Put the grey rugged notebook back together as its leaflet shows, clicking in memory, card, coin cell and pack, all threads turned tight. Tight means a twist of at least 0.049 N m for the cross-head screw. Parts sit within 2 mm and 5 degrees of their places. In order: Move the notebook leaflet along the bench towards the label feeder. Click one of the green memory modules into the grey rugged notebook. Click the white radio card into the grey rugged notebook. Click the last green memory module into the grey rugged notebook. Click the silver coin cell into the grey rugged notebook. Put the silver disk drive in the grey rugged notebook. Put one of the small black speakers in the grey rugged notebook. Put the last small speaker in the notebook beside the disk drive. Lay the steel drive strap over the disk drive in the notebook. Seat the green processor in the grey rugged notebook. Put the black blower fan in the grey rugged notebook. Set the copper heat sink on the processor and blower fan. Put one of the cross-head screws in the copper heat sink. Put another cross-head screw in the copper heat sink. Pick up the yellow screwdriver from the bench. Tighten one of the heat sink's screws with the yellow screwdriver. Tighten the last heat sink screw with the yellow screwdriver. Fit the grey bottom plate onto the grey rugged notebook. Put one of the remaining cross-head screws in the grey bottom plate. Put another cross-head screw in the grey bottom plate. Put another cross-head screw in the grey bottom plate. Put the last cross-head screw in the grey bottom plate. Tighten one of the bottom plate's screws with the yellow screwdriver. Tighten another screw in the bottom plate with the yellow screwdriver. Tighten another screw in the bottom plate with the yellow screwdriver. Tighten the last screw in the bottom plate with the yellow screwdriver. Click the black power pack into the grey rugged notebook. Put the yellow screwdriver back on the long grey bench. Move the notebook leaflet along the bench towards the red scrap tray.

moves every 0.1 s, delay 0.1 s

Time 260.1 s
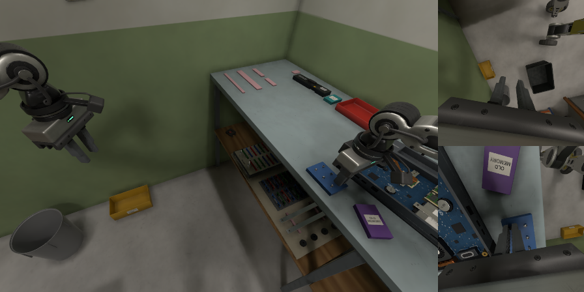C547 R587606319500600500408500461006e625543258 L422581322501600501488501401024e379530263

R501479500500501500500
R503473499500503500500
R510472500500510500500
R518477499500519500500
R529486499500529500500
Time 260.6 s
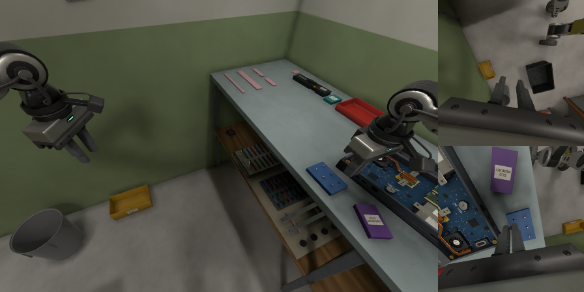C547 R590593319500600500404500471006e626539257 L422581322501600501488501401024e379530263

R537494498500536500500
R542498498500541500500
R544500498500543500500
R544500498500543500500
R543500499500542500500
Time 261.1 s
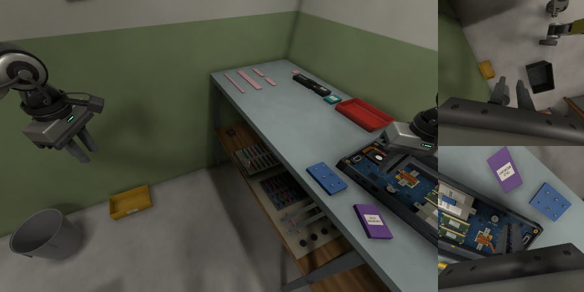C547 R611591318500600500409500541006e629533249 L422581322501600501488501401024e379530263

R539502499500539500500
R534505498500534499500
R524509498500524499500
R514512499500514500500
R506515500500506500500
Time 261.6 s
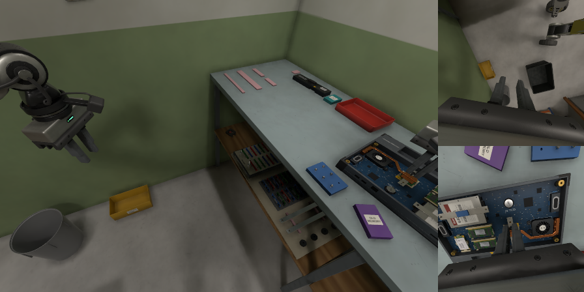C547 R628593317500600500448500585006e630530245 L422581322501600501488501401024e379530263

R502515500
R500511500
R500507500500500500500
hold
R500501500
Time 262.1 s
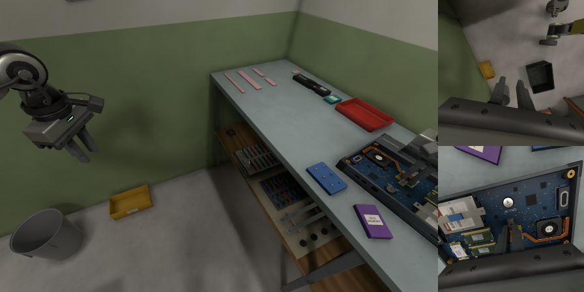C547 R629599317500600500451500587006e630532246 L422581322501600501488501401024e379530263

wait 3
R500501500
R500503500
R500506500
R500507501
R500506501
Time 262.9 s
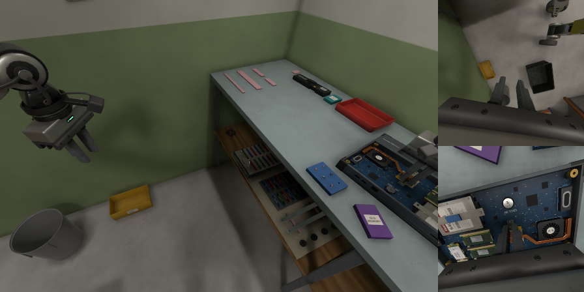C547 R629601317500600500451500587006e630532246 L422581322501600501488501401024e379530263

R500505500
R500504500
R500503500500501500500
hold
hold
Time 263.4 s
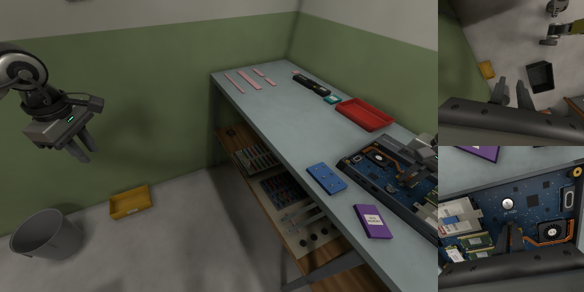C546 R629602317500600500451500587006e630533246 L422581322501600501488501401024e379530263

hold
R500503500500500500510
R500503500500500500507
hold
hold
R500496500500500500497
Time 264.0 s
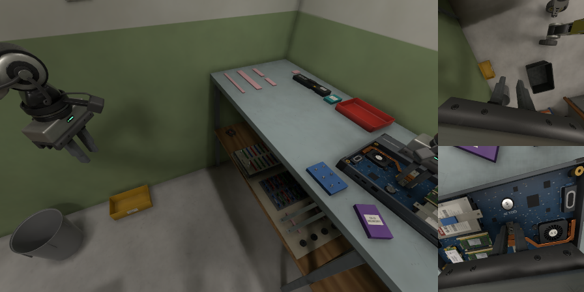C547 R629603317500600500451500587014e630533246 L422581322501600501488501401024e379530263

R500491500500500500509
R496484501500498500500
R490479502500494500500
R477479505500486500506
R462484508500477500500
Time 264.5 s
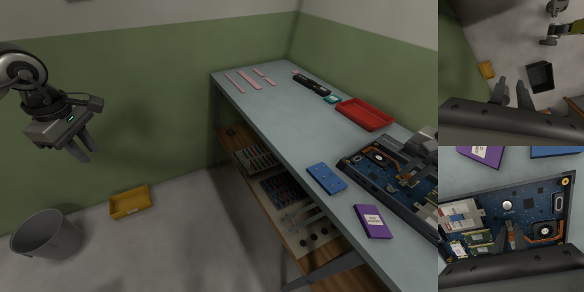C547 R626596317500600500446500584019e630532246 L422581322501600501488501401024e379530263

R448491511500469500500
R439497513500464500500
R437500513500463500500e489515530
R441502512500465500500e486515532
R452505510500472500500
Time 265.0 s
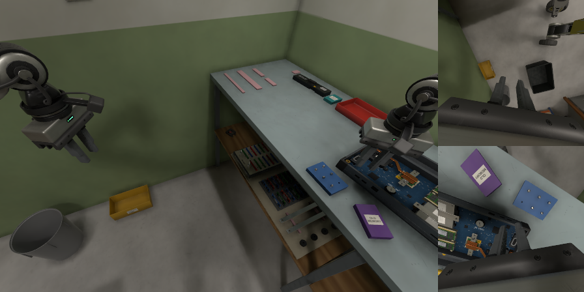C547 R596592324501600500407500538019e627538256 L422581322501600501488501401024e379530263

R467511507500481501500
R482515504500490500500
R493516501500496500500
R499514500
R501510500
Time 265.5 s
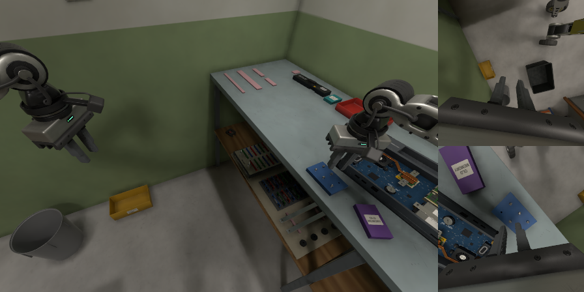C547 R584598326501600500401501513019e622544265 L422581322501600501488501401024e379530263

R500506500
hold
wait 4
R500501499
R500503499
R500506499500499500500
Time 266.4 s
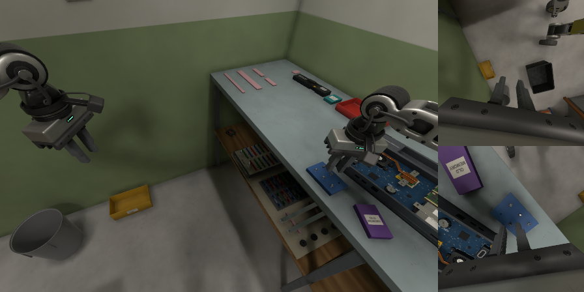C547 R584601326500600500401500513019e622545265 L422581322501600501488501401024e379530263

R500508499
R500508499
R500507499
R500505500
R500503500
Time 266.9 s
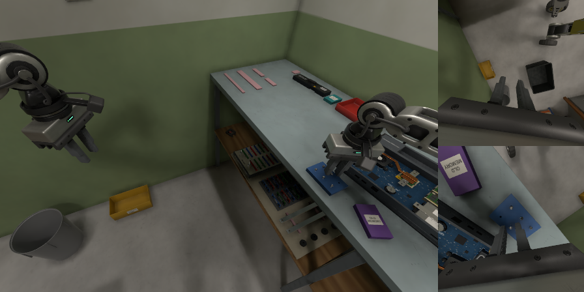C547 R584605326500600500401500512019e621546264 L422581322501600501488501401024e379530263

hold
hold
R500500500500500500481
hold
hold
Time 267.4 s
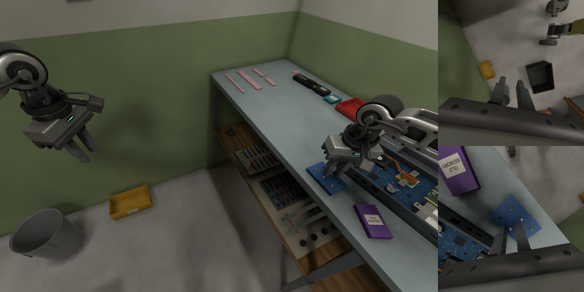C547 R584606326500600500401500512009e621546264 L422581322501600501488501401024e379530263

hold
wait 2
R500494500
R500487500
R502476500500501500500
R506469500500503500500
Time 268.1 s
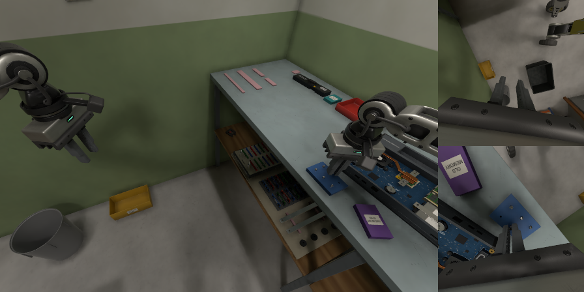C547 R584603326500600500401500512006e622545264 L422581322501600501488501401024e379530263

R520471500500509500500
R535479499500516500500
R552488498499524500500
R563496498499529500500
R568500498500532500500
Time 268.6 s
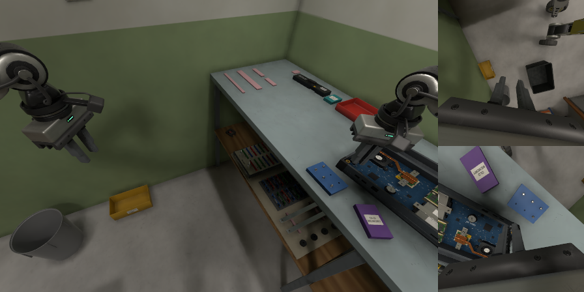C547 R598591325500600500406500535006e626539259 L422581322501600501488501401024e379530263

R569500499501532499500
R567500499500531499500
R561503498500529499500
R546508499500522499500
R530512499500514499500
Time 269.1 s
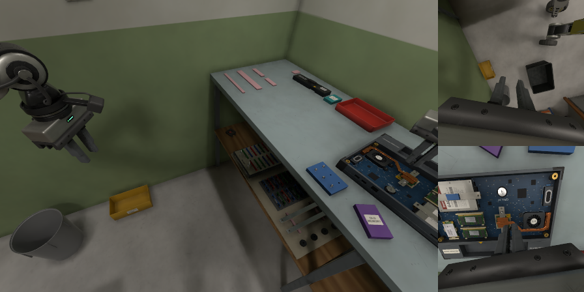C547 R631591324500600499437500578006e628535253 L422581322501600501488501401024e379530263

R514515500500507499500
R505516500
R500513500
R499509501
hold
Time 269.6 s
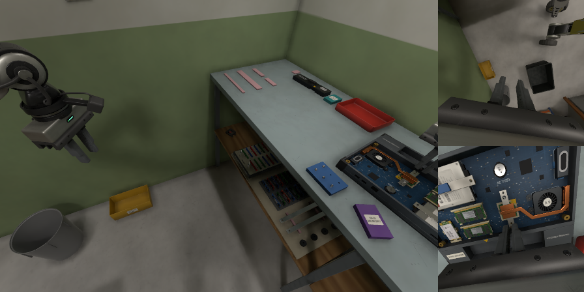C547 R642597324501600500453501588006e628537254 L422581322501600501488501401024e379530263

R500501500
hold
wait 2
R500502500
R500503500
R500505500500499500500
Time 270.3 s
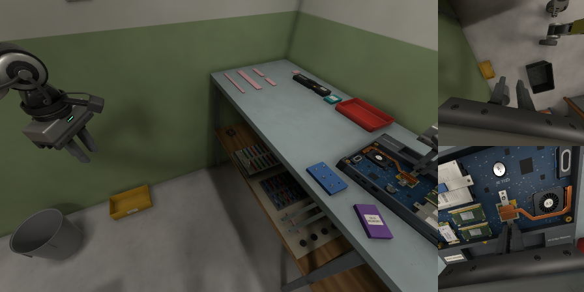C547 R642599324501600500452501588006e628537254 L422581322501600501488501401024e379530263

R500507500
R499507500
R499506500
R500504500
hold
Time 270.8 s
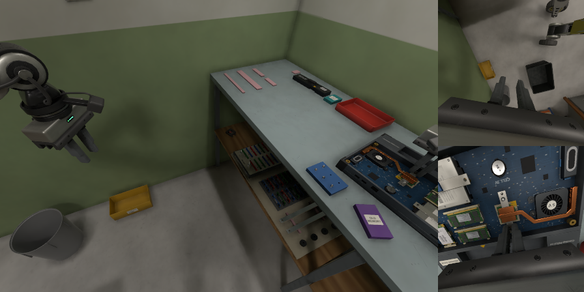C547 R642602324501600500452501587006e627538254 L422581322501600501488501401024e379530263

hold
hold
hold
R500502500500500500510
R500502500500500500507
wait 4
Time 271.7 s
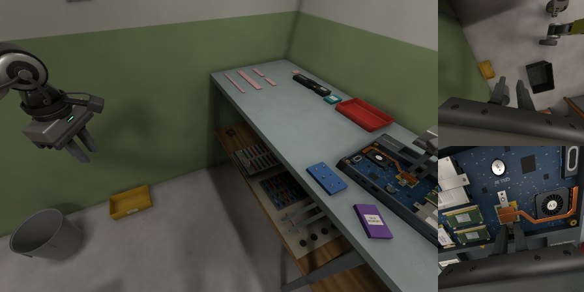C547 R642603324501600500452501587013e627538254 L422581322501600501488501401024e379530263

R500497500
R500491500
R498482498500503500500
R494473494500508500500
R487469487500518501500
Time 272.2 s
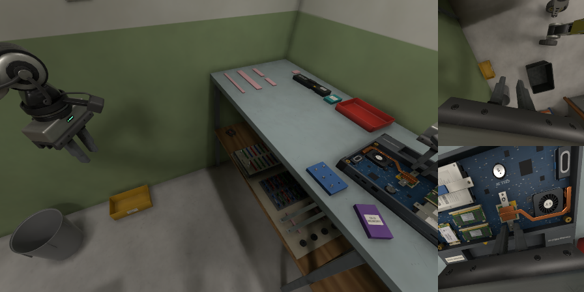C547 R642599324501600500453501588013e628537253 L422581322501600501488501401024e379530263

R478470478500529501500
R472474472500537500500
R469477471500540500500
R473482475500535501500
R481489482500524501500
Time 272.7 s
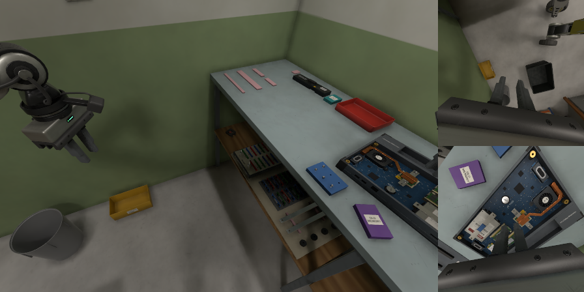C547 R628583311501600500512499599013e631526240 L422581322501600501488501401024e379530263

R490494490499514501500
R496498496499506501500
hold
hold
B501500499
B507500491
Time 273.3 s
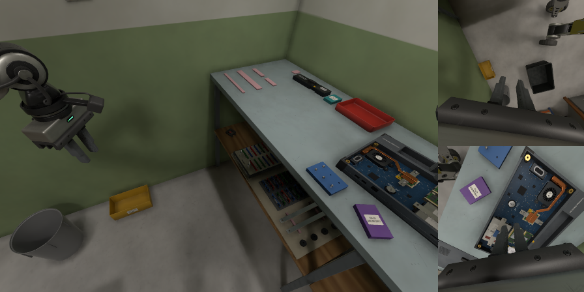C547 R624581307500600500529500596013e631521236 L422581322501600501488501401024e379530263

B518500477
R501501501 B530499460
R501501501 L501501503 B540498446
R501501500 B548497436
L501500501 B551497432
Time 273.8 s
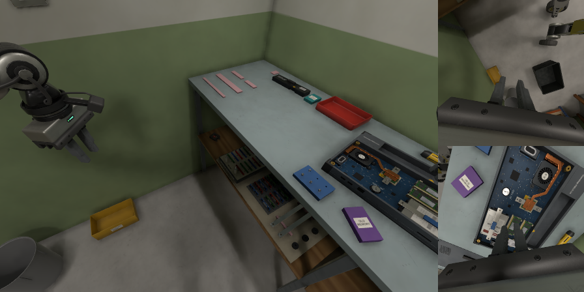C546 R625580307500600500529500596013e631521236 L422581323501600501488501401024e378530258

B551497432
R500500499 L501500500 B547497436
B541498444
B531498457
R500500500 L499499498 B520499474
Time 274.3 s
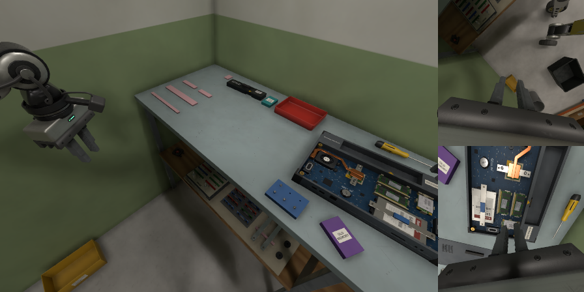C547 R625581307500600500529500596013e631521235 L422581322501600501488501401024e379530260

B507500490
R499499500 L498499498
hold
hold
L501501501
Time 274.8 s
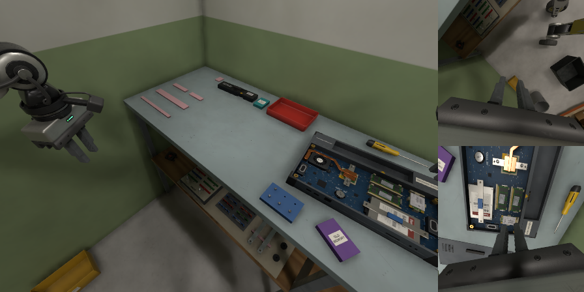C546 R625581307500600500529500596013e631521236 L422581322501600501488501401024e379530264

hold
hold
R503502507501502501515
R508505516503505502500
R515509530505510504500
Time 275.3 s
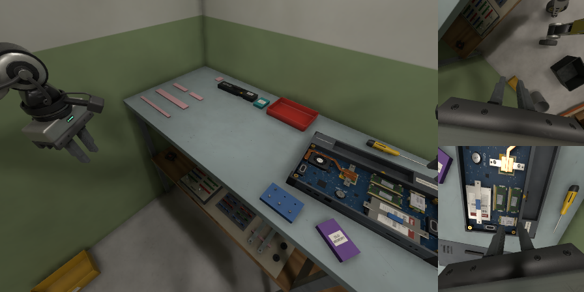C546 R625581309499600501531499595028e631522236 L422581322501600501488501401024e379530263

R520511542508514505500
R525514552510517506500
R528515557511519505500
R528516555511519504500
R525517550511517503500
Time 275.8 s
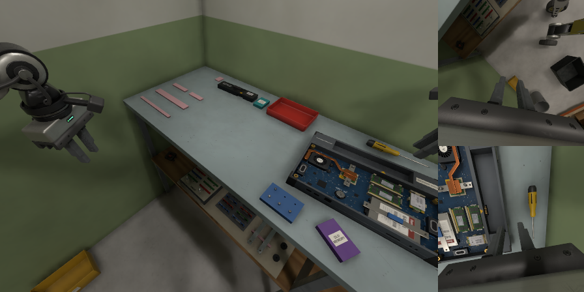C547 R636587331492598516554491583028e629534251 L422581322501600501488501401024e379530263

R519517537509512501500
R513518524506508500500
R507517512
R503515505
R501511501501501500500
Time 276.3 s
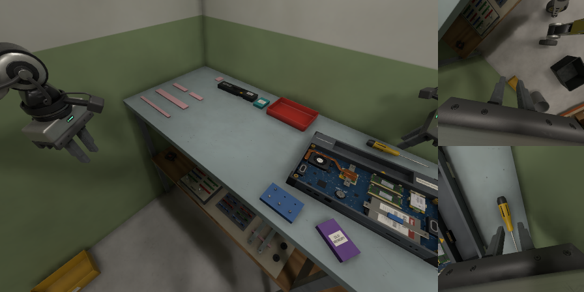C547 R645597348493595529570484569028e622542265 L422581322501600501488501401024e379530263

R500508500
hold
hold
hold
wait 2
R499502500500499499500
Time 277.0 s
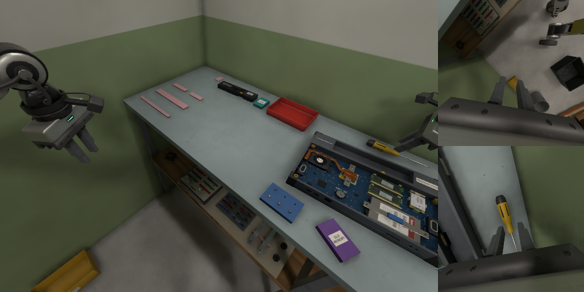C547 R645600348493595530571483569028e622544265 L422581322501600501488501401024e379530263

R499504500500497499500
R499508500500496500500
R499511500500497501500
R500512499
R500512500500499500500
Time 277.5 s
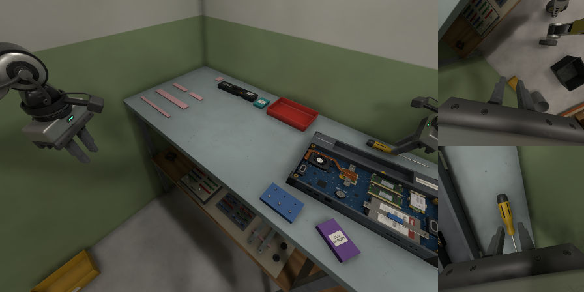C547 R645603348492595530568483572028e621545266 L422581322501600501488501401024e379530263

R500510500
R499508500
R500504500
R500502500
hold
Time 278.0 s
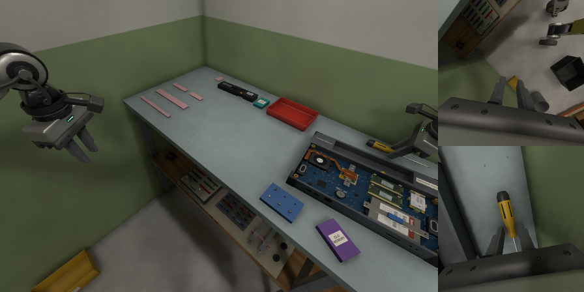C547 R645608348492595530567483572028e620547266 L422581322501600501488501401024e379530263

R500501500500500500472
hold
hold
hold
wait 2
R500495500 L505498498498495500516
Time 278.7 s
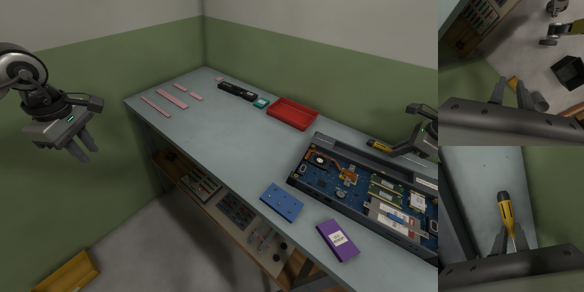C547 R645608348492595530567483572016e620547267 L422581322501600501488501401024e379530263

R500488500 L512496496495489500500
R500476500 L523492494491480500500
R498468500 L533489491488471499500
R489466498501497501500 L540487489486466497500
R477469496502494503500 L543486488485463495500
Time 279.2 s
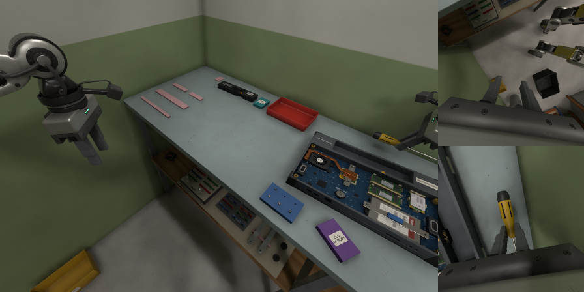C547 R644597348492595530567483572016e622543265 L433577319504599487522486403040e383530270

R461475493503490505500 L545485489486462493500
R447482490504486506500 L546485490486462491500
R437487487504484508500 L547485491488462489500e502499503
R433489486504483509500e507491483 L547485492490462487500
R431490486504482509500 L547484493492462486500
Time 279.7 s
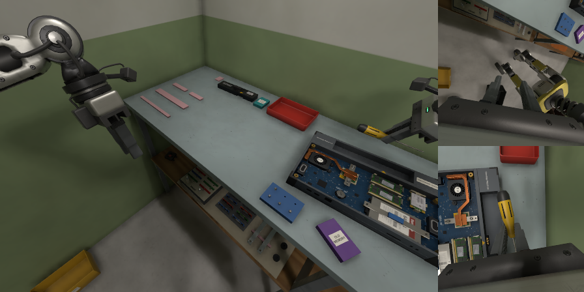C547 R618586343476591532550483585016e627538254 L458568314534591476573458446040e388530277

R431489486504482510500 L546484495494462484500
R431490486503482510500 L545485496496462483500
R432489486503483510500 L544485497498462484500
R437490487502484509500 L540486498500465485500
R443491487501485508500 L536487500502469486500
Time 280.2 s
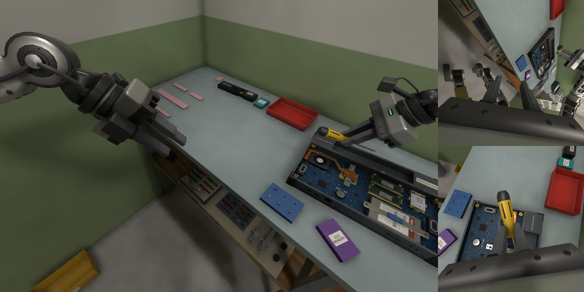C547 R585581336454584527526484595016e628537251 L480562311564577500577436500040e385531273

R442491487501485509500 L532489501503474488500
R438490486500484510500 L529493501503478491500
R435489485500483510500 L522497502503485493500
R433489484500483509500 L513501502502493496500
R433489483499483509500 L506503502
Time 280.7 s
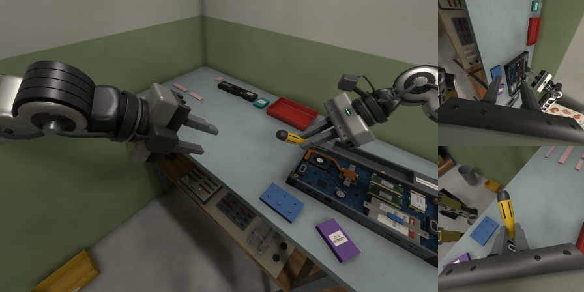C547 R549576328433574509497485599016e623545260 L497557312570562535556422527040e388532277

R434488483498483510500 L502501501500499500500
R437489484498483509500
R442490485498484508500
R454491487498488507500
R469494491498492505500
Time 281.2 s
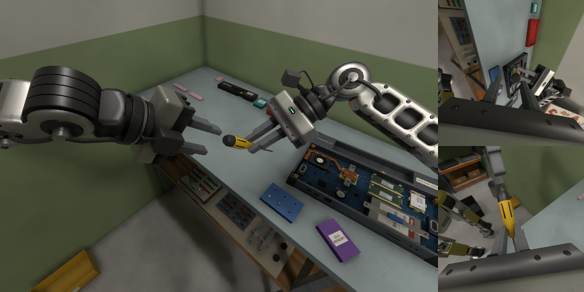C547 R515570319423562484469486594016e608556278 L498558312570562536555422528040e390533278

R483496496499496503500
R494499498
hold
hold
R500500501
